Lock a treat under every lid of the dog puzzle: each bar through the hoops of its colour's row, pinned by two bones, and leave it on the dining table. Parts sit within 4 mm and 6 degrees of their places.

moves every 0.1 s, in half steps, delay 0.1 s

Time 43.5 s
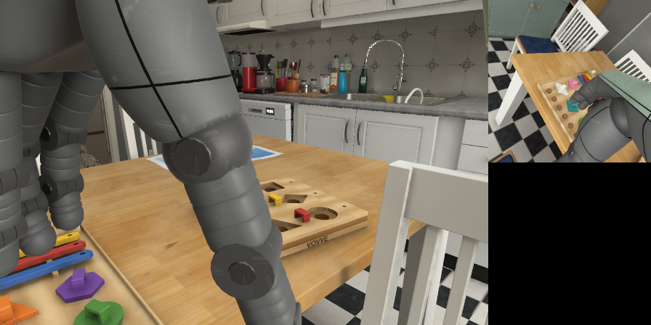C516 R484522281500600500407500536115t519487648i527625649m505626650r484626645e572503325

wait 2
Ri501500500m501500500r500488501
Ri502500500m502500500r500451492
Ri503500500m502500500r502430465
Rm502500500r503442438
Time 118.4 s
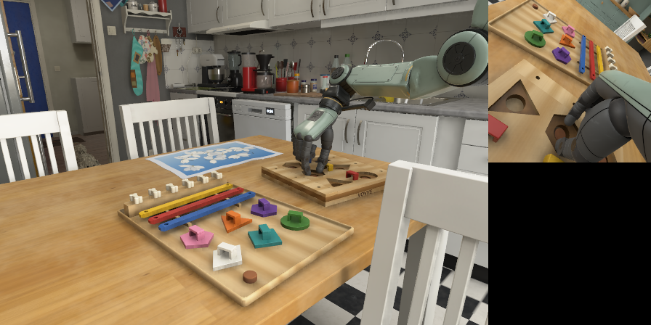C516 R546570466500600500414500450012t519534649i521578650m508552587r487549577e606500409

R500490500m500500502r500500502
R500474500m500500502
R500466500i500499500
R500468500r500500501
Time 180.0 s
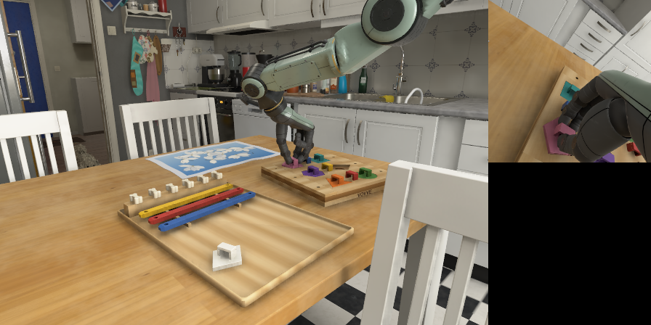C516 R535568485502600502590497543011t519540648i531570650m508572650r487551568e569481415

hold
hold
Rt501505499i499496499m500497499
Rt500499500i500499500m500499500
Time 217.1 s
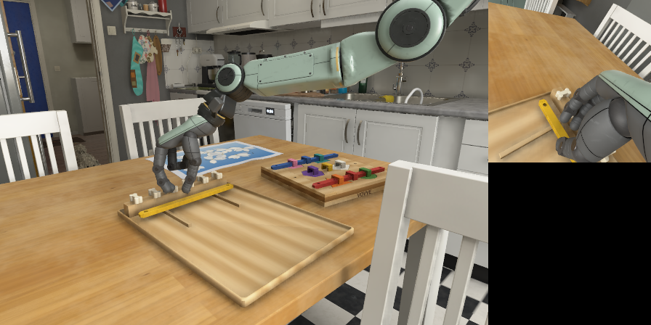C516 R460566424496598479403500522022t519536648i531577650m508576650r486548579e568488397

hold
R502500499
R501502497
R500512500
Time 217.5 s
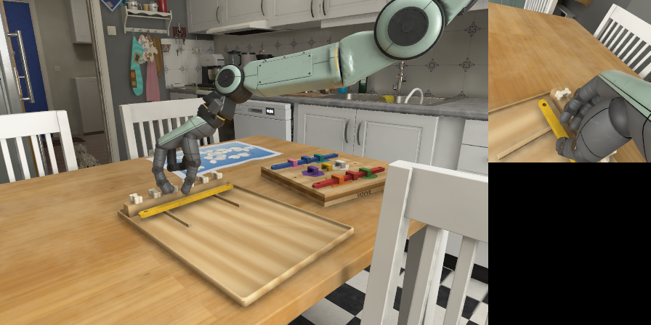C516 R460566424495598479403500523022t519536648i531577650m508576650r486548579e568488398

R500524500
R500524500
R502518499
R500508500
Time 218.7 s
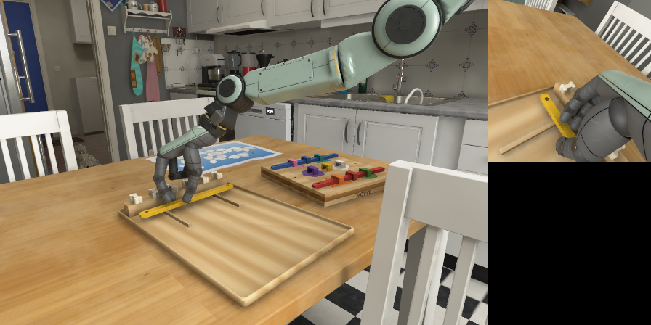C516 R460571423494598480403499523022t519536648i531577650m508577650r486548579e567487398

R511506489497500499500
R509506490m500500501
R504496490501504497500
R498488490504508498500
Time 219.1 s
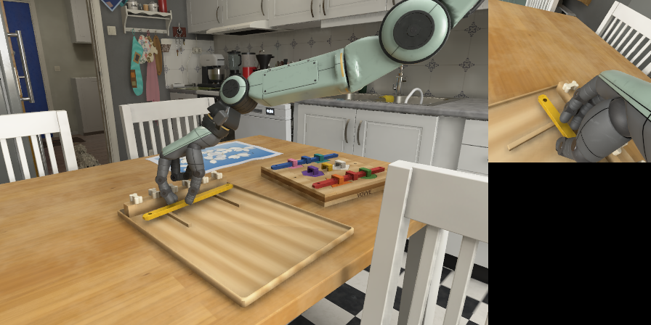C516 R462571421495598479403500524022t519536648i531577650m508577650r486548579e570490395

R488486488506516500500
R483492485510524498500
R482498482512528497500m500500499
R480500482514530498500
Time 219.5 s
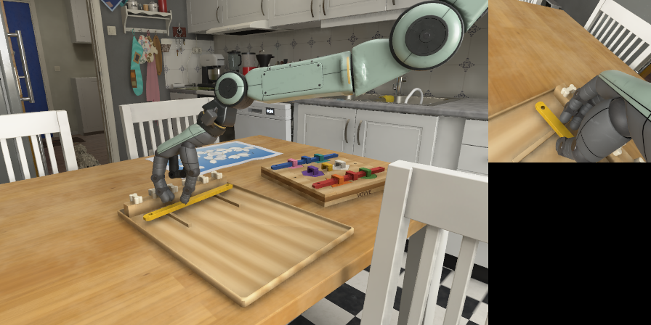C516 R460569419493599486407499537022t519536648i531577650m508577650r486548579e571492391

R477498481514530496500
R477498481514530496500
R478498483514528496500
R482500483511524495500
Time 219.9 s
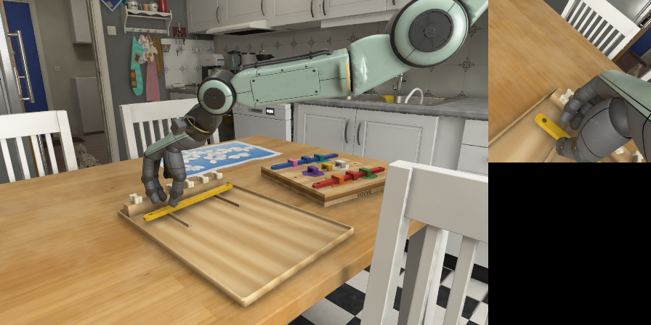C516 R455569415494600497418496557022t519536648i531577650m508577650r486548579e567491385

R486498488507518497500
R490500491506512498500
R495500493504506498500
R499498498
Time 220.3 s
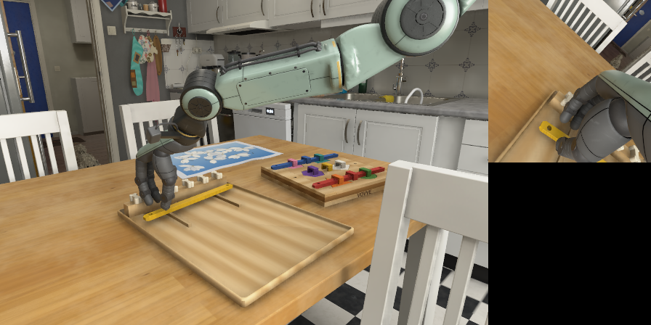C516 R452569413496600503426495567022t519536648i531577650m508577650r486548579e561487381

hold
hold
R501512502
R501524502
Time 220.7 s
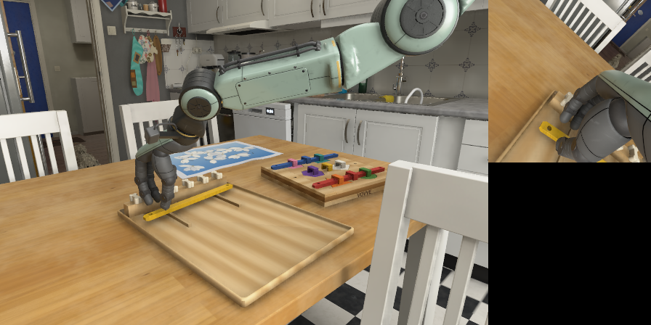C516 R452570413496600504426495567022t519536648i531577650m508577650r486548579e560486381

R500526500
R500520500500502500500
R502512499
R501502502
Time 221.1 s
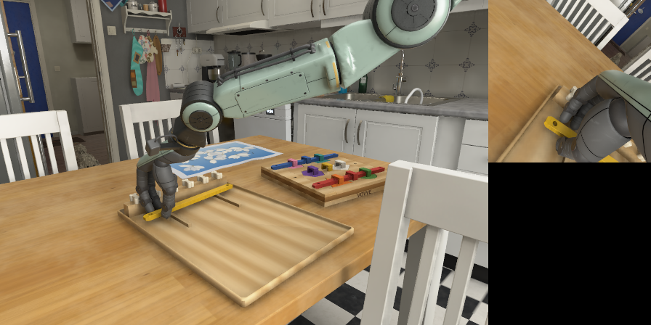C516 R452574413496600504427495568022t519536648i531577650m508577650r486548579e557484381

hold
hold
hold
hold
Rt500504500i500496500m500496500
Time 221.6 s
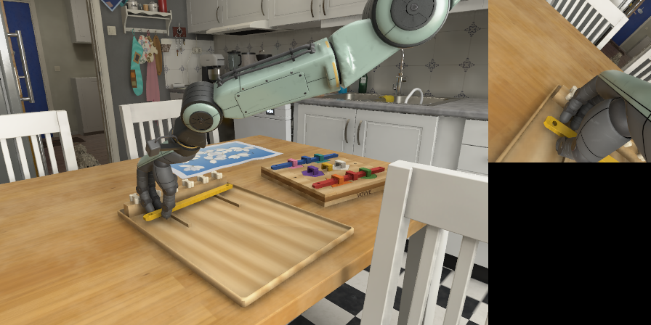C516 R452574413496600504427495568022t519536648i531577650m508577649r486548579e557484381

hold
Rt500504500i500495500m500496500
Rt500504500i500495500m500496500
Rt500499500i500495500m500495500
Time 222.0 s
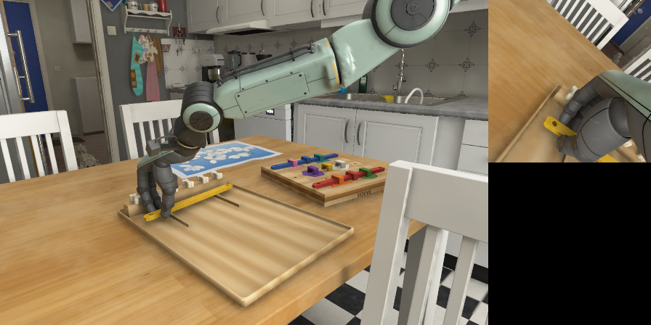C516 R452574413496600504427495568015t519539649i531573650m508573650r486548579e557484381

R501502497t500502500i500499500m500499500
R501502497t502512496i499496498m500497498r500500498
Rt503523493i498492497m499493496r500500496
Rt503526491i498489496m499489495
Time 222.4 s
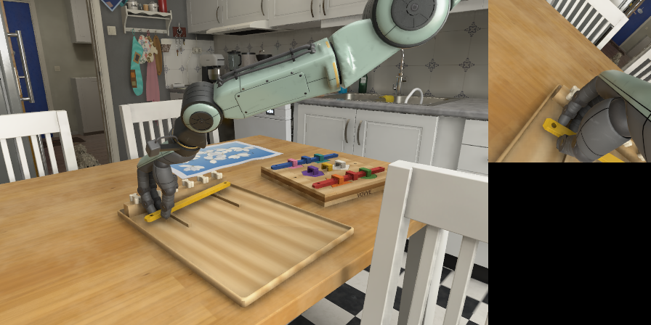C516 R452574413496600504427495568013t519540649i531571650m508572650r486548579e557484381

Rt503524491i498488495r500500496
R498486501i498486495m499488495r500500497
R498466501r500500497
R501452502i497487496r500501497
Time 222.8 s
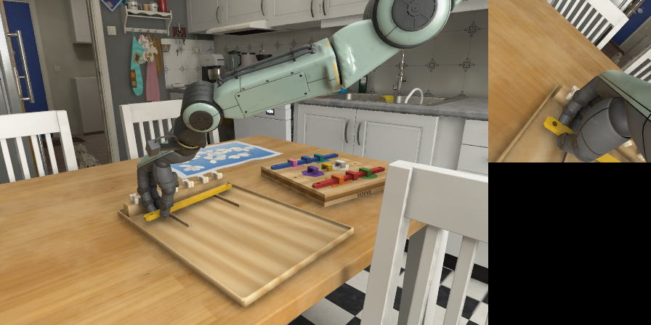C516 R452573413496600504427495568010t519542648i531571650m508572650r486548574e558484381

R505446502
R522450512500504500500r500501497
R547460524499510498500
R565470536499514498500i498487495r500501498
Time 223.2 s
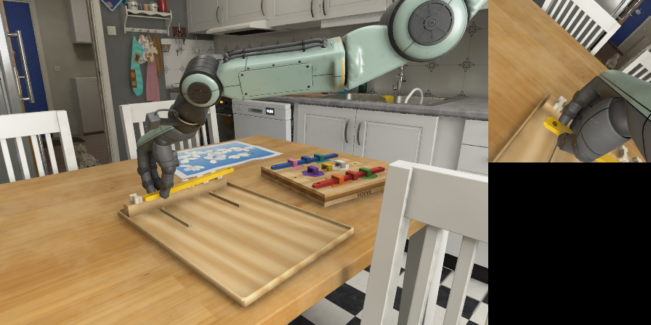C516 R454562414496600504427494569010t519542648i530571650m507571650r486550570e565490381

R577480544500518500500
R586492547500520500500r500502499
R592500551500520500500
R592508549500520500500
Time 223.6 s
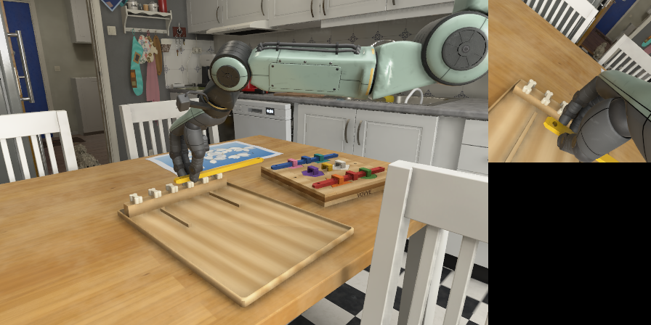C516 R471557423496600504437495577010t519541648i530570650m507571650r486551568e579498381

R586520547499520498500
R571528540501516497500
R546532527501510497500
R524530512500506500500
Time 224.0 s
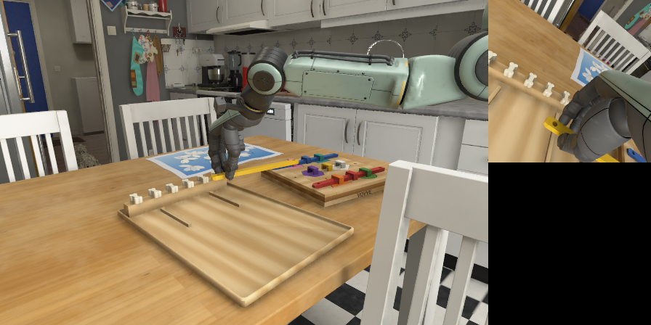C516 R489560433496600504448495585010t519541648i530570650m507571649r486552568e593504381

R509518505
R503506503
R501498502501500497500
hold
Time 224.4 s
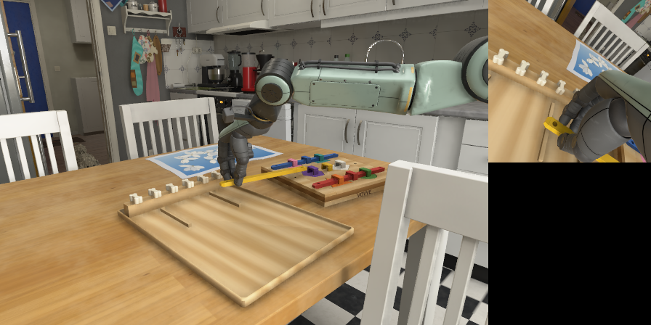C516 R492565435496600504450495587010t519541648i530570650m507571649r486552568e595504381

hold
R500514500501500502500
R503526503t502524491m500489495r500500499
R515520509
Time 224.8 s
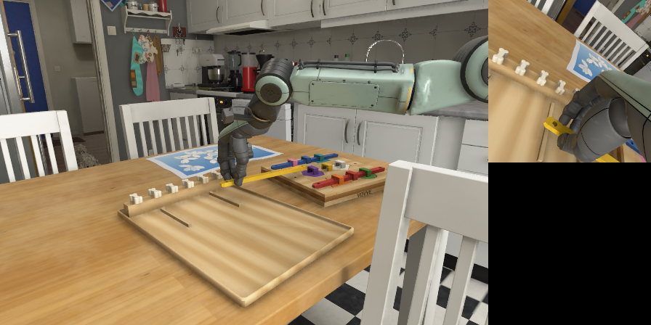C516 R492567435496600504450495587010t519541648i530570650m507571649r486552568e595504381

R525504513
R531498517
R535500518
R550504527
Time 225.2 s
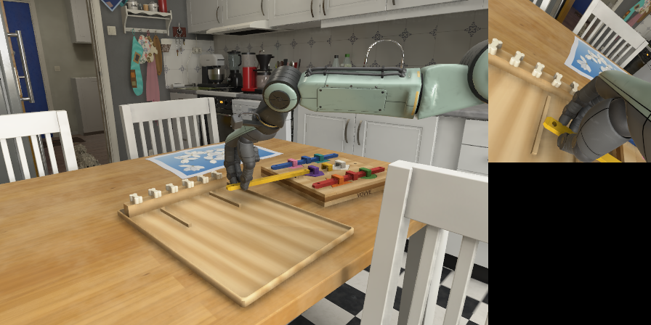C516 R496568437495600504450494586010t520541648i530570650m508571650r486552567e598505380

R560502536
R563500537500502500500t501513495
R559500532
R544500523t499491504i501503502m501503504r500497513
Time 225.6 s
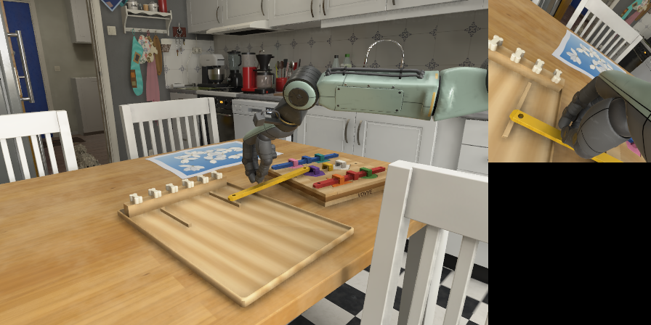C516 R510568445496600504451494587000t520554645i529564648m508563646r486552567e608507379

Rt499494504i501501502m501501504
Rt499496503i501499501m500500502r500498510
R500502500t500502501i500496500m500498501
R500500500t501503499i500499499m500499500
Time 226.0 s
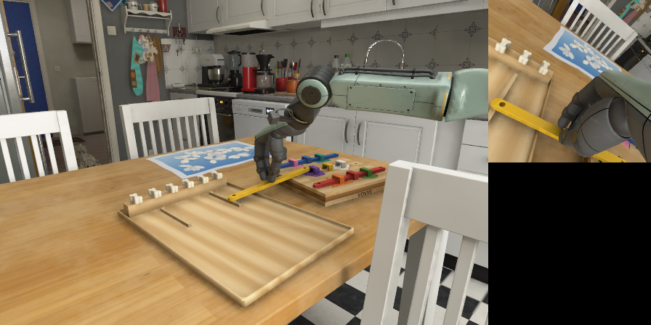C516 R514568447496600504451494587000t519548649i531565650m508564649r486548580e610508379

R493492494t501500499i500502500m500502500
R482484488501498497500t500493500i500507500m500507500
R466484480504496494500t500488501i500511501m500512501
R452496472505496491500t500488501i500510501m500511501
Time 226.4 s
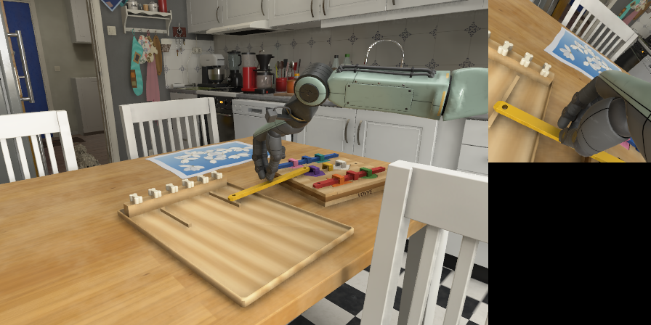C516 R512566446497600505450494587000t520548648i531567650m508566649r487548580e609508379

R445502466505494491500i500506500
R444504465505494491500
R453504470503496492500
R464502476502496495500
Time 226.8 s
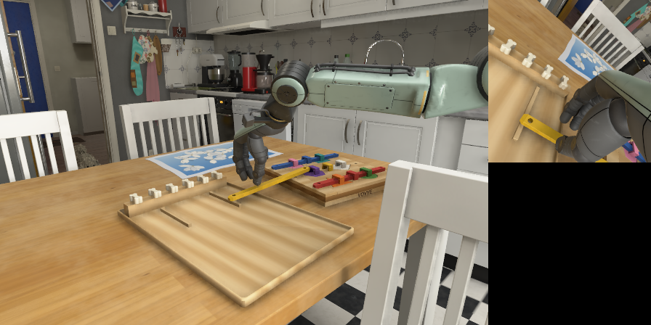C516 R501566439503600509447494584021t520536649i530576650m508577650r487548580e600506380

R477500486503498497500
hold
hold
hold
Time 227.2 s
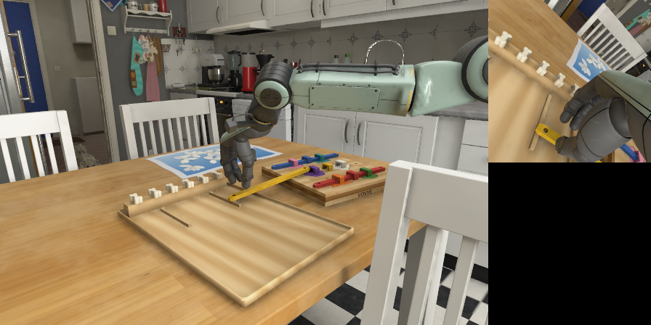C516 R496566436506599511445494584022t520536649i531576650m508577650r487548580e594504380

R503516501
R503532501
R500534500
R500526500
